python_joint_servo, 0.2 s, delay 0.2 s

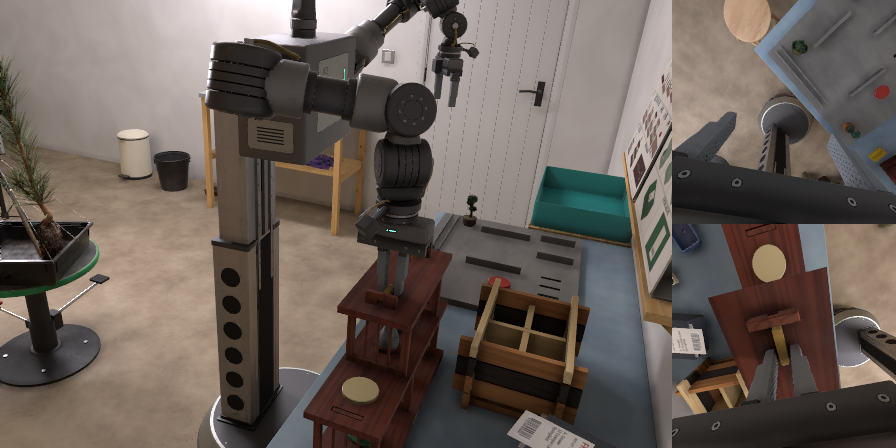R joints 128 69 -133 102 -81 11 34, 434 -540 282, 0 0 -100, -100 9 0, 17. L joints 149 55 -123 135 -80 34 -166, 360 360 425, 0 0 -100, 50 -87 0, 110. Torso joints 882. Base. Camera 593 -1320 732, -29 87 -40, 94 33 4
right.servo_j([2.226, 1.201, -2.314, 1.774, -1.407, 0.191, 0.591])
right.gripper.move(0.017)
left.servo_j([2.593, 0.959, -2.149, 2.364, -1.400, 0.592, -2.900])
left.gripper.move(0.110)
torso.move(0.882)
base.move(0.000, 0.000, 0.000)

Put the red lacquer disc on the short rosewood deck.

right.servo_j([2.223, 1.196, -2.308, 1.789, -1.405, 0.191, 0.611])
left.servo_j([2.593, 0.959, -2.149, 2.364, -1.400, 0.591, -2.901])
